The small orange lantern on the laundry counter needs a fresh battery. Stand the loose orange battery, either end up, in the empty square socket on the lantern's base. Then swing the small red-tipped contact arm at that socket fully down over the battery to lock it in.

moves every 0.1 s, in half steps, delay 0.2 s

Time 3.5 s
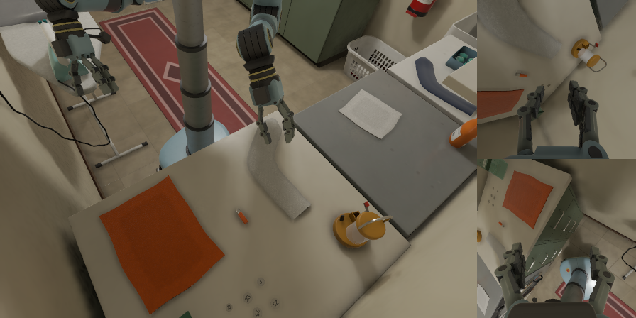C558 R412633377521584449412539528104e419613483 L537632343535574442583447482045e532614455

R502514504e486514459 L502512504e490510458
R502530506e486530459 L502528504e490526458
R502546504e486544459 L500546504e488540461
R500558504e484548463 L500558502e488544463
R500556504e486548463 L500558504e488544463
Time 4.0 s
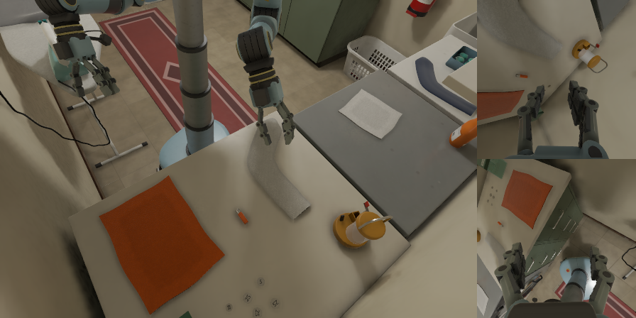C558 R413635377521584449412539528104e419616484 L537634343535574442583447482045e533616455

R502552504e486548463 L502552504e490544462
R502544502e488548459 L502544504e490544460
R502546502e488548459 L502544504e490544460
R500546504e486548461 L500546504e488544461
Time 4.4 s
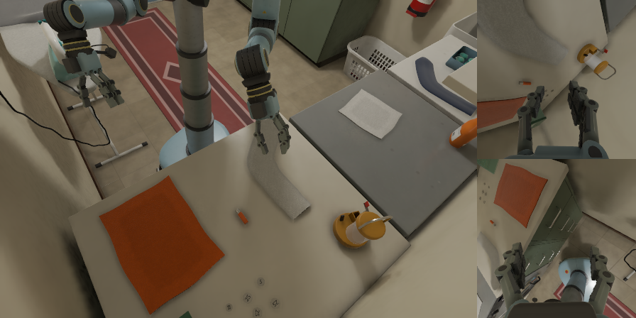C558 R412646377521584449412539528104e418625484 L537645343535574442583447482045e532625456

R500548504e486548461 L500548504e488544463
R500542504e488548459 L500542504e490544460
R502528504e490542456 L500528502e490538456
hold
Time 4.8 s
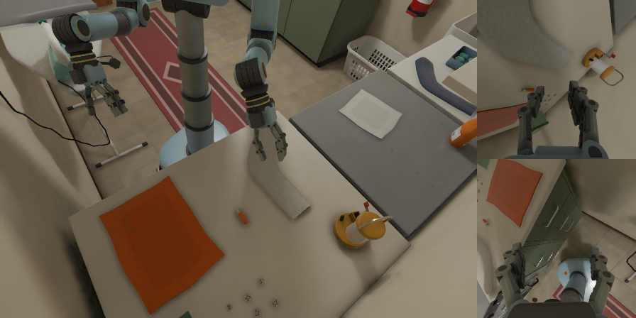C558 R412655377521584449412539528104e418634484 L537654343535574442583447482045e532634456

hold
L502500504
hold
hold
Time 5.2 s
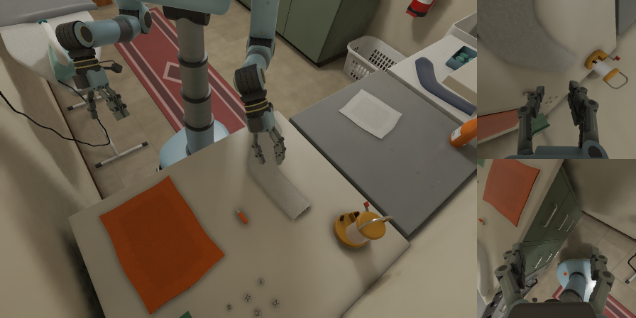C558 R412658377521583449412539528104e418639483 L536657343535574442583447482045e532639455

L496504492504490508500
L487504479509478518500
L474504457514460531500
L461506440518448539500
